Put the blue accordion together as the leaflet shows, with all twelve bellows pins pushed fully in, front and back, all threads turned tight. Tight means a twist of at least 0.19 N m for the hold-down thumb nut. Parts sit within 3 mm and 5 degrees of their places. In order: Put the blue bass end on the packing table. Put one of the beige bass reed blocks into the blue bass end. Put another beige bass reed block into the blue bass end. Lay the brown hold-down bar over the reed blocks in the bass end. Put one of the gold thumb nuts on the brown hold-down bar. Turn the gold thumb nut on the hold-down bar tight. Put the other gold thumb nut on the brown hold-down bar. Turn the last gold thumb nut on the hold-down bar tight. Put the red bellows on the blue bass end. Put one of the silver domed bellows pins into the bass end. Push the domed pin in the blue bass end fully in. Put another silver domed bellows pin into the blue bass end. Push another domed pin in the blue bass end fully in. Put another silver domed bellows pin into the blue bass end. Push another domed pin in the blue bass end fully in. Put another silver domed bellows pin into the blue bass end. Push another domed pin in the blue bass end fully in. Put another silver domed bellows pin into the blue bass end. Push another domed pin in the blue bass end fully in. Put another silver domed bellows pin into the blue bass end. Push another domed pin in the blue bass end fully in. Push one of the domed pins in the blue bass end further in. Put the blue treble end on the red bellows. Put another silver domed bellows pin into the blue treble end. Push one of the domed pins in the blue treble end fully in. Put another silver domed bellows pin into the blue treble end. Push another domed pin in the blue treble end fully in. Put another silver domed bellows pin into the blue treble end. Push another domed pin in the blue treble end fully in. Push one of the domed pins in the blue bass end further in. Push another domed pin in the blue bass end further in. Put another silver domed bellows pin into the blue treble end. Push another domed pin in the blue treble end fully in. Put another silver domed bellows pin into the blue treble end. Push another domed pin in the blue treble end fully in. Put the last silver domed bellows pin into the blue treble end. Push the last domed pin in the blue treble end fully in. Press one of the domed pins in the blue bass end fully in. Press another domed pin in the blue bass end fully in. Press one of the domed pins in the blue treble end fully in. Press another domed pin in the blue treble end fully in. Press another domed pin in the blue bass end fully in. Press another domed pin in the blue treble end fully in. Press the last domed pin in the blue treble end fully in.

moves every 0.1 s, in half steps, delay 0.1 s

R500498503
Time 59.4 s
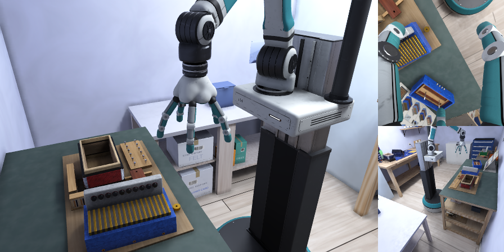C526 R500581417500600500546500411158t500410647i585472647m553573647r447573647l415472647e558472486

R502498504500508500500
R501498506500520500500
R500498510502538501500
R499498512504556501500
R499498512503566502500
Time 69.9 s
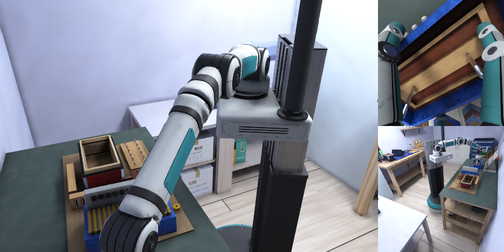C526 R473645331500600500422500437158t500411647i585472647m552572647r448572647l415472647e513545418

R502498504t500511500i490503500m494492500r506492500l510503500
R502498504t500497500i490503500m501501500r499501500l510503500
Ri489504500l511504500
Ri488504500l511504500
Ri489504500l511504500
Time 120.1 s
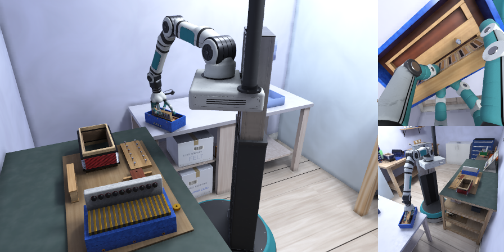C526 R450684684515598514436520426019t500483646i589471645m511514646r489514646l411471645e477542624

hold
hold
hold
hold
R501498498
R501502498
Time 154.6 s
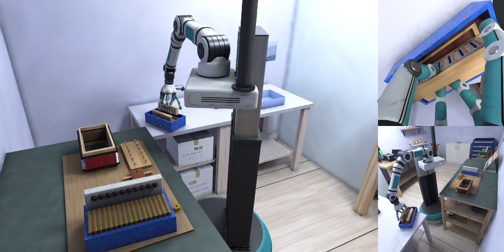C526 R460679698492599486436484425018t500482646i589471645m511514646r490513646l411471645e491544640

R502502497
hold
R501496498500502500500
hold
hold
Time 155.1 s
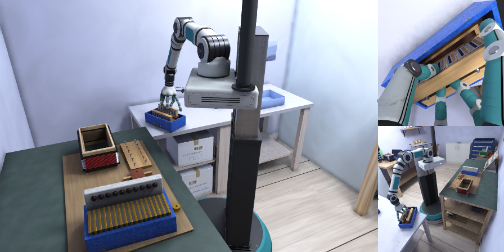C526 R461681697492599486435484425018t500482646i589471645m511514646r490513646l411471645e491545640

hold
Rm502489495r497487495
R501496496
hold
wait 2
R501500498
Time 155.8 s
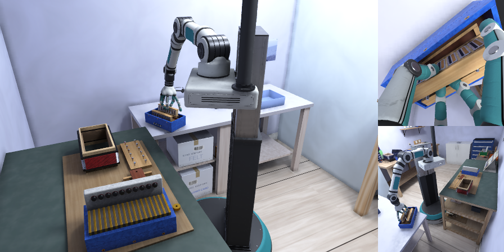C526 R460681697492599486435484425018t500482646i589471645m511514646r490513646l411471645e491544640

R502504497
R502508497500498500500
R501508498
R500508497502498501500
R500508497
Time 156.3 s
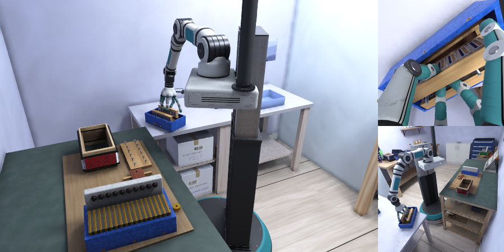C526 R460683697492599486436484424018t500482646i589471645m511514646r490513646l411471645e491547640

R502508497
R501506498
R501504498
R502502501
R502500504
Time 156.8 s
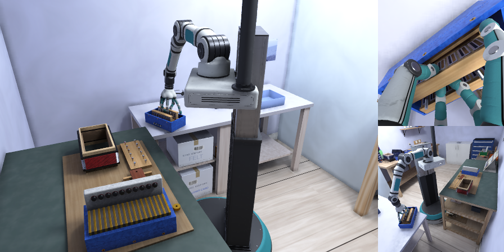C526 R460686697492599487437484424018t500482646i589471645m511514646r490513646l411471645e491548641

R501498506501500498500
R500500500508500496500
R496500495515500493500
R496502492516500492500t500519488m501490496
R496502492514498490500
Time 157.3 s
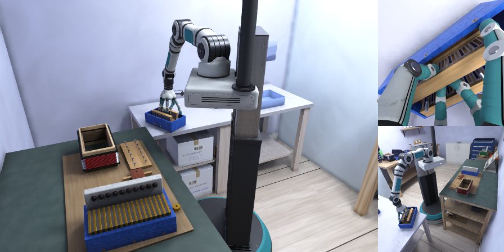C526 R460687697496600494436493424018t500482646i589471645m511513646r490513646l411471645e489547639

R497502493512498494500
R497502493508500496500
R499504494
R501504498503500500500
hold
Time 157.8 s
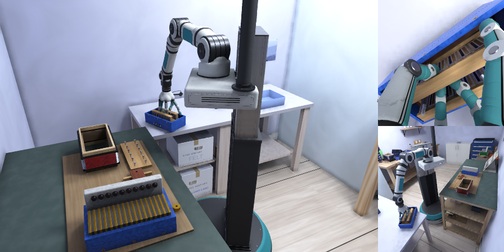C526 R459688696500600500436500423019t500482646i589471645m511514646r490513646l411471645e486546638

hold
R501496498
hold
R501498498
hold
R501496498
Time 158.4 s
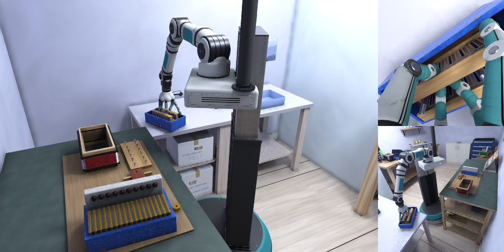C526 R459688696500600500436500423019t500482646i589471645m511514646r490513646l411471645e486545638

hold
Rm500490496r499487494
hold
R501498498t500516490m498492497r500489495
Rt500507497m500496499r500495499
Rt500499500m501500500r500500501
Rm501500500r499500500
Rt500500499r499500499
Rt500500499m501501499r499501499
Rt500498500m502502500r498502500
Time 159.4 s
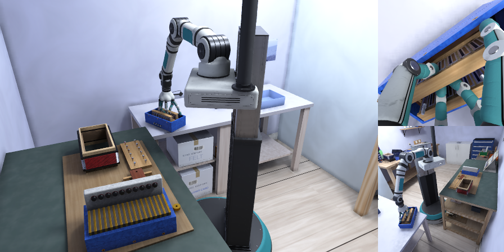C526 R459688696500600500436500423022t500480646i589471645m512515646r489515646l411471645e486545638

Rt500497500m503503500r497503500
hold
Ri509497495m501501500r498502500l491497495
Rt500499500i513496492m500501500r499502500l487496492
R501490498i513496492l487496492
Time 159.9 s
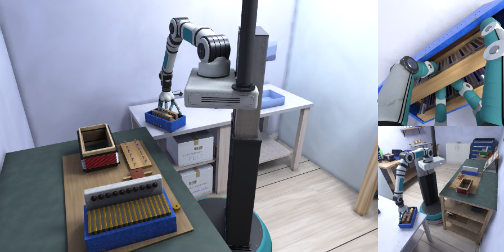C526 R459688696500600500436500423029t500477646i593470643m514518646r487518646l407470643e486545638

R501480498i510497493l490497493
R502474497i507498495l493498495
R502472497i507498495l493498494
R503478500i506498496l493498495
Ri505498496l494498495
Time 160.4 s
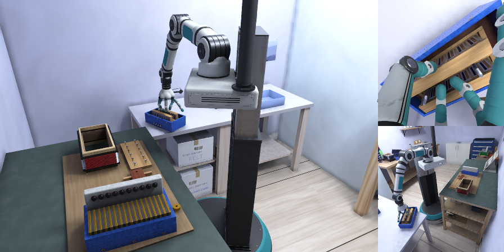C526 R460682696500600501436500423030t500477646i609465633m514518646r486519646l392465633e487540637

Ri504499497m500501500
hold
R500498497t500498500i503499497m501502500r499501500
R495488494500498500500t500494500m503504500r497504500l499500499
R488472489500496500500t500491500m505507500r495507500
R470448474500490500500t500490501m507509501r494509501
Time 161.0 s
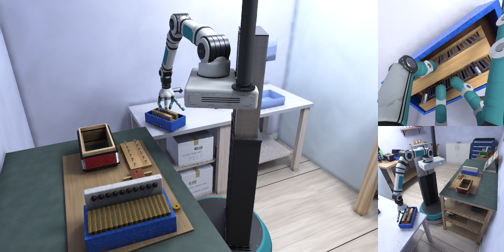C526 R459681695500600500437500422036t500473646i611464631m515521646r485521646l388464630e486538637

R449428454500484500500t500489501m507510501r493510501
R436414435500478500500t500490500m507509500r493509500
R434412424500476500500
R437414416498474499500
R442416409498474499500m501502500
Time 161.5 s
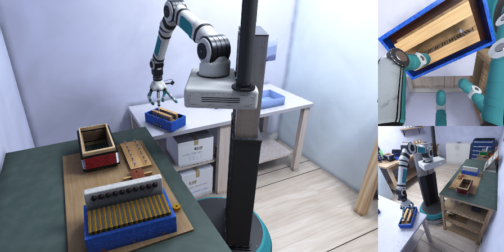C526 R444661681500600501451501413066t500459647i611464631m524533646r476533647l387464629e479518624

R448420404497474500500
R453424398499472502500
R459428392500472500500
R462430387498472499500
R467434384497470500500
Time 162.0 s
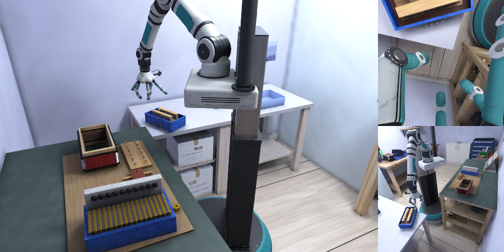C526 R430641654500600501474501403067t500458646i611464631m525534646r475534646l387464629e476499605

R474438381497468500500
R481444378498468499500
R486450375498466499500
R493454372498464499500
R498456371497464500500
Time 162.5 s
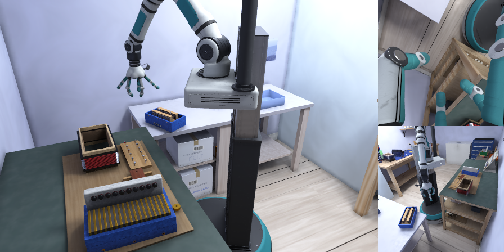C526 R424626622500600501504501400067t500458646i611464631m525534646r475534646l387464629e480485584

R504462370497462500500
R508468371498460499500
R514472370498458499500
R517476370497456500500
R519482369497454500500
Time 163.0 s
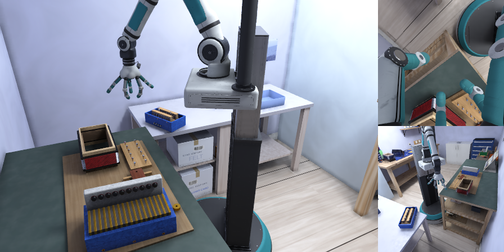C526 R424618591500600501536501407067t500458646i611464631m525534646r475534646l387464629e487478570

R522488369498452499500
R525492368498450499500
R525496368498448499500
R524502370497448500500
R524508370496446499500
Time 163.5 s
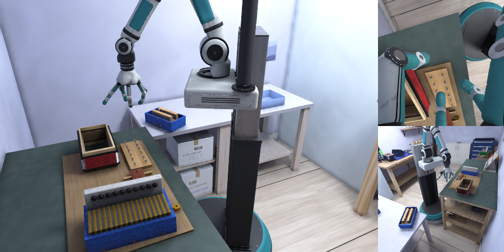C526 R430615552500600502576501435067t500458646i611464631m525534646r475534646l387464629e495474555

R522512369497446498500
R521518370498448499500
R521524370497450500500
R523526371496452499500
R524532373496454499500
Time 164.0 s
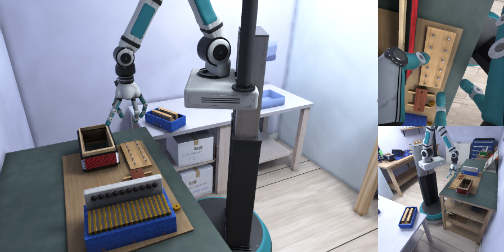C526 R436620517500600501598501478067t500458646i611464631m525534646r475534646l387464629e491477541

R526538374497454500500
R529542376498456499500
R534546379498460499500
R539552383497462500500
R544558386497464500500
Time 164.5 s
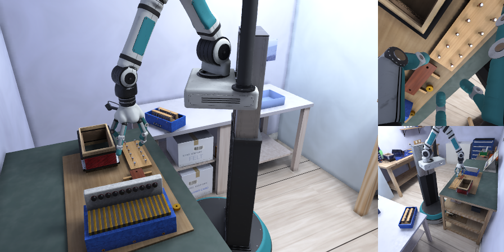C526 R443631484500600501598500517067t500458646i611464631m525534646r475534646l387464629e486486521

R541564404497470500500
R535568427497476500500
R523560457498484499500
R510546483
R501526498
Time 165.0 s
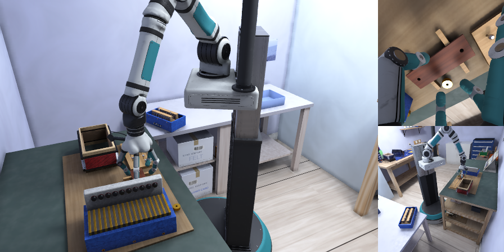C526 R451647464500600501592499539067t500458646i611464631m524534646r475534646l387464629e483498506

R500508500497500500500
hold
hold
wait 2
R500500503l500499500
R502500504
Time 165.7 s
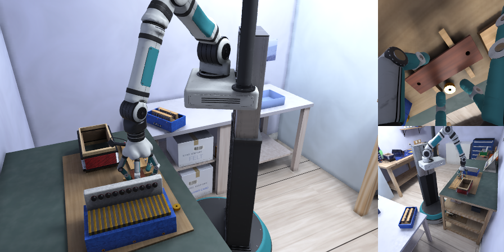C526 R451649464500600500592500539067t500458646i611464631m524534646r475534646l388464630e483499505

R502500504l499499499
hold
hold
R500510503
R502520504
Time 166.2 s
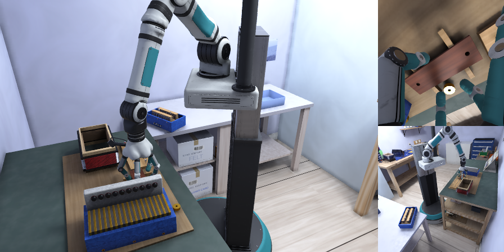C526 R451651464500600500592500539067t500458646i611464631m524534646r475534646l387463629e482500505

R502524504
R502520501
R502512501
hold
hold
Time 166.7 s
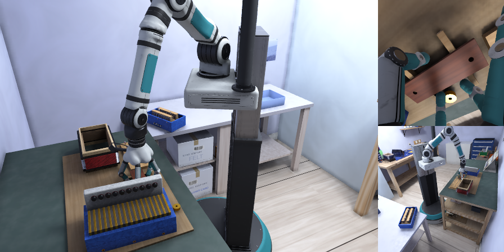C526 R451655464500600500592500539067t500458646i611464631m524534646r475533646l387463629e481503503

Rt500501500m500499500r501499500
Rt500505500m498496500r503497500
Rt500508500m496494500r505494500
Rt500511500m494492500r507492500
Rt500511500m493491500r507491500
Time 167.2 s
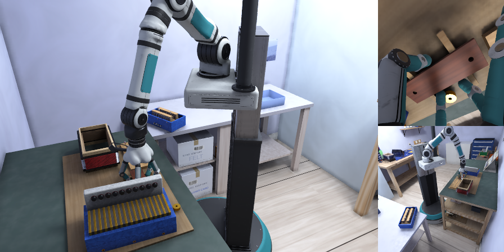C526 R451655464500600500592500539054t500466647i611464631m521529646r479529646l387463629e481503503

Rt500505500m493491500r506492500
Rt500505497i501500499m499497498r501496498l502501502
Rt500512494i498501502m497493496r504492495l506502505
Rt500518491i495502504m495490494r506489493
Ri493502506r505489494l506502505
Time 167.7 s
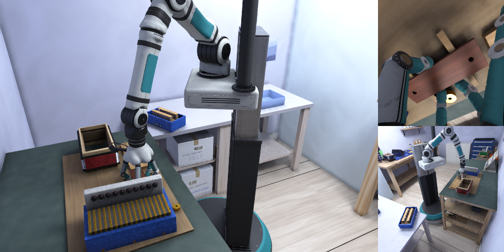C526 R451655464500600500592500539048t500468646i609465633m518527646r483527646l391464632e481503503

Ri493502505m495488495r505487495l506502505
Rt500517493i494502505l506502505
Ri495502504l506502504
R502496501i494502504m496488495r504486495l506502504
R502488501i498501501m496487495l506502504
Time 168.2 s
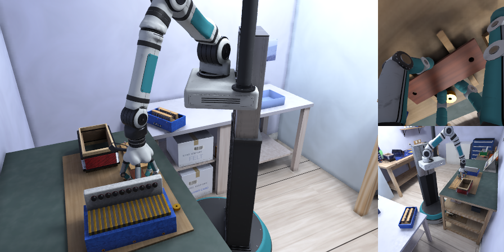C526 R451655464500600500592500539047t500468646i601467639m518527646r483527646l399467638e481503503

R502476501m497487496r503486496l506502504
R500456503i498500501l507502504
R497438508500502500500i496501502l506502503
R486424530500510500500
R475420556500518500500i496501502r503486495l504502502
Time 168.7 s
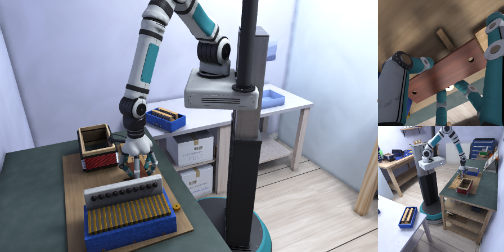C526 R451645465500600500593500538047t500468646i596469642m518526646r482526646l408470644e484497507

R464424585500526500500i496501502m498487496
R460430604500532500500
R461436617500538500500
R465440622502540501500i497501501m498487495
R470446628503542500500
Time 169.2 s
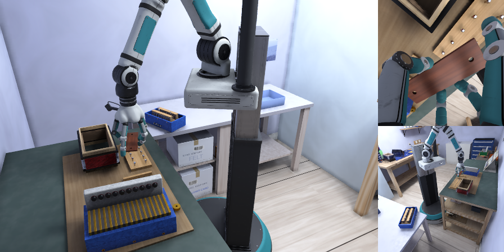C526 R440624494500600499600500507047t500468646i591470644m518526646r482526646l411471645e489480532

R475450629503544500500
R478456631503546500500m499487495r502486494
R481462634503548500500
R483468638502550501500
R485472639502552501500
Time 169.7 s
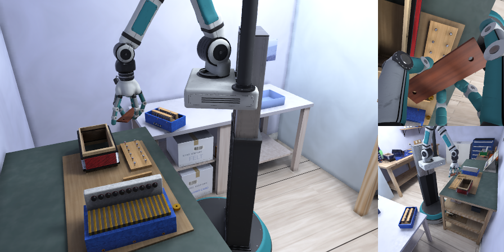C526 R435613529500600499593500464047t500467647i589471645m518525646r482525646l411471645e497473550

R485478639503554500500r501486496
R483484638503556500500
R484490640503556500500
R481494641503554500500
R481500641503552500500
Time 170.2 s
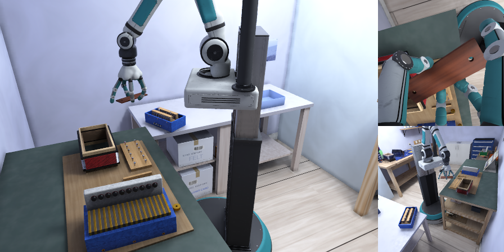C526 R431610561500600499568499427047t500467647i589471645m518525646r482525646l411471645e500472559

R484506640503552500500m500487496r500485495
R485512642503550500500
R488518641503548500500
R492524642503544500500
R496528640502542501500
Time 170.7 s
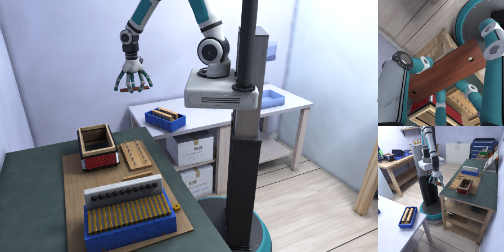C526 R428613598501600499528499404047t500467647i589471645m518525646r481525646l411471645e493475570

R502534639503540502500
R509540636504538501500
R515546634503538500500
R519550632503536500500
R527556627503534500500m501487496
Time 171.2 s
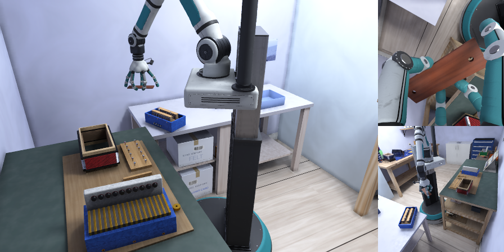C526 R430624637500600499489499401047t500467647i589471645m518525646r481525646l411471645e483487593

R534560625502532501500
R540566619502530501500
R545570613503530500500
R551576608503530500500
R556578604503528500500
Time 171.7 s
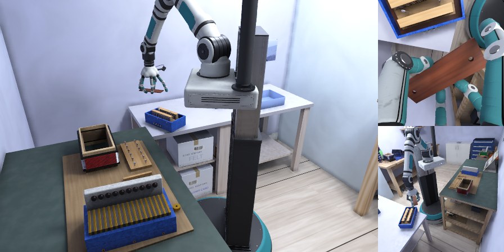C526 R442642668500600499462499408047t500467647i589471645m519525646r481525646l411471645e482503615

R562582596502526501500
R567586589502526501500
R573592581503526500500m502487496r499486495
R574592572503524500500
R564584555503520500500
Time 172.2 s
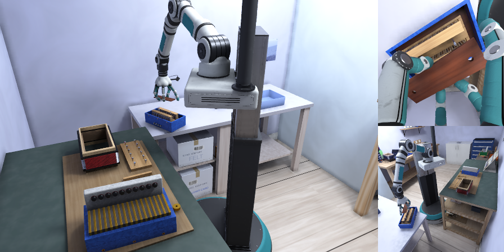C526 R460665692500600499441499419048t500467647i589471645m519525646r481525646l411471645e488524633

R549572538503516500500
R526550519
R511530505
R501512498
hold
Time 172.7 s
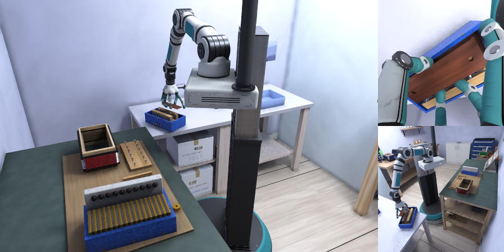C526 R466677697500600500435500424048t500467647i589471645m519525646r481525646l411471645e491535638

hold
hold
Rt500519491m503487497r498486496
hold
hold
R501498496
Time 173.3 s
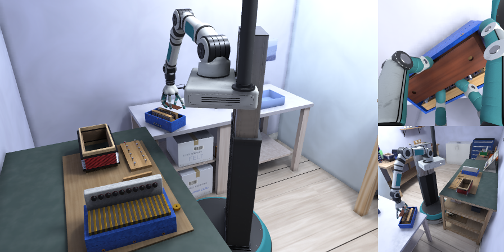C526 R466677697500600500435500424048t500467647i589471645m520525646r481525646l411471645e491535638

hold
hold
hold
R487500491500502500500
R473502483
R466504478
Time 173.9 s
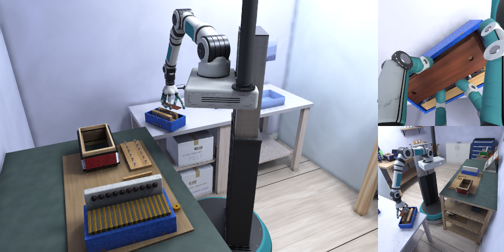C526 R464677695500600500435500424048t500467647i589471645m520525646r481525646l411471645e489535637

R466504478
R466504478
R469504481
R482504487
R495502494
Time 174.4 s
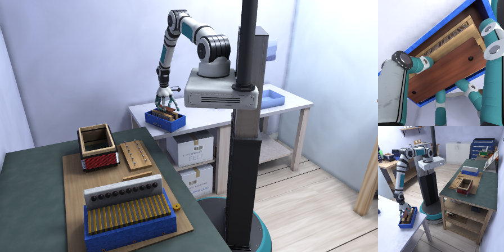C526 R455679691501600500435500424048t500467647i589471645m520525646r481525646l411471645e484536635

R501500498
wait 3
Rm501487496
R502498497
R502502497
R501504498
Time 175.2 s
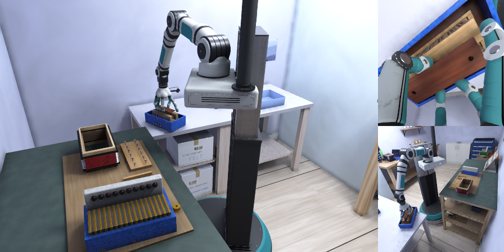C526 R455680690500600500435500424048t500467647i589471645m520525646r481525646l411471645e484537635

R501504498
R501504498
R501506498
R501506498
R502506497
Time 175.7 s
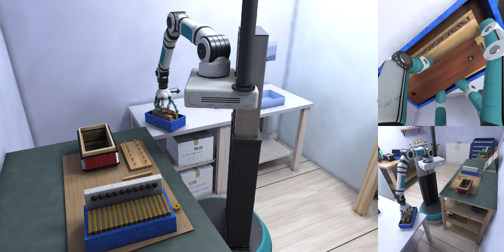C526 R455682690500600500435500424048t500468646i589471645m520525646r480523646l411471645e483538635

R501506498t500510496m489494495r511496496
R501504498t500502501m488499498r512500498
Rt500501502
Rt500502501r505498500
Rt500503500m498498500r503498500
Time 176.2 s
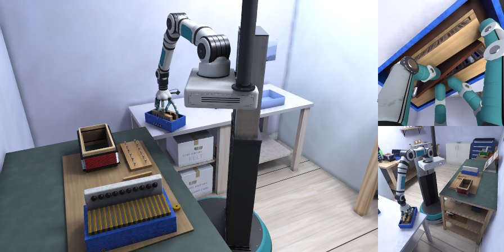C526 R455683690500600500435500424017t500485640i589471645m511514641r489514641l411471645e483539636

Rt500503500m498497500r502497500
Ri501500500m499498500r501499500l499500500
Rt500493503i508498496m503504502r496505502l495498498
Rt500481505i516495491m510513504r490514504l484495490
Rt500476506i518494488m512517505r487518505
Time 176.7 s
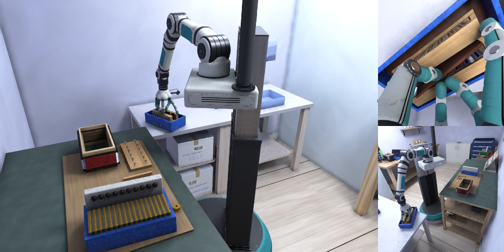C526 R455683690500600500435500424012t500487641i591470644m509512642r491512641l409471645e483539636

Ri516495488m510514504l487496491
Rt500487502i508497493m507510502r493510502l489496491
Rt500491502i506498495m505507502r495507502l491497493
Rt500492501m504506501
R502500497m503505501r497504501
